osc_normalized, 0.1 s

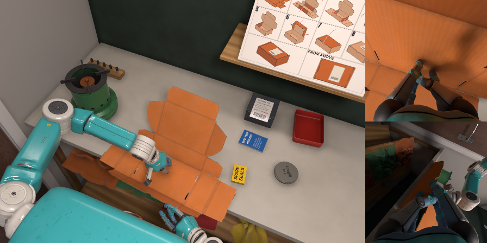R 273 -38 901, 36 89 -28, 44 10 89, 0, tips 0 19 112, 18 0 131, 0 20 129, -18 0 130. L 434 55 882, 27 -19 -94, -76 55 -33, 0, tips 0 -21 112, 16 0 131, 0 -24 130, -18 0 130. Base. Camera -75 -228 1945, 56 23 -80, 39 -92 1

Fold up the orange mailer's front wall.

[0.043, 0.004, 0.031, -0.092, 0.010, 0.018, 1.00, 0.000, -0.006, 0.001, 0.000, 0.000, 0.000, 0.000, 0.000, 0.000, 0.000, 0.000, 0.000, 0.000, 0.000, 0.000, 0.000, 0.000, 0.000, 1.00, 0.000, -0.006, -0.006, 0.000, 0.000, 0.000, 0.000, 0.000, 0.000, 0.002, 0.000, 0.006, 0.000, 0.000, 0.000]
